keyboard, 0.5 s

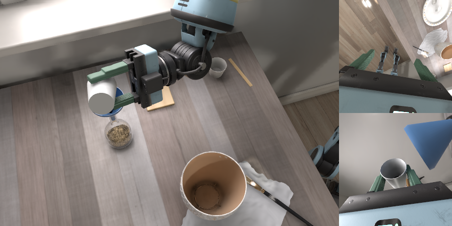R -129 480 295, -84 -19 -51, 9 87 -48, 52. L 474 329 -48, 0 100 0, -88 0 47, 110. Camera 745, 0 88 47, 100 0 0

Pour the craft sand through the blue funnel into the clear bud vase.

R> w1 k1 x2
